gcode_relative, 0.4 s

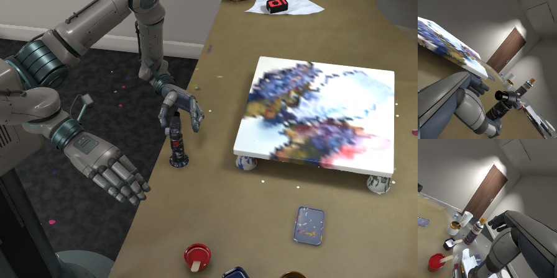R 453 115 1034, 45 11 -89, 89 0 45, 93, tips 15 -10 122, 21 103 119, 4 105 123, -13 105 119, -28 102 98. L 261 441 835, 55 -81 -21, -83 -56 -1, 68, tips 15 -6 122, 21 -89 123, 4 -89 123, -12 -90 120, -27 -90 104. Camera 1021 -245 1831, -48 50 -72, 75 66 -4

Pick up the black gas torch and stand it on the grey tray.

T2 G91 G1 X12.7 Y-14.9 Z-12.5 A0.0 B0.0 C-0.5 S57.2
T2 M100 (thumb) -0.2 -5.3 0.0
T2 M100 (index) 0.0 6.9 0.0
T2 M100 (middle) 0.1 6.2 0.0
T2 M100 (ring) 0.0 3.8 0.0
T2 M100 (little) -1.0 1.0 0.0
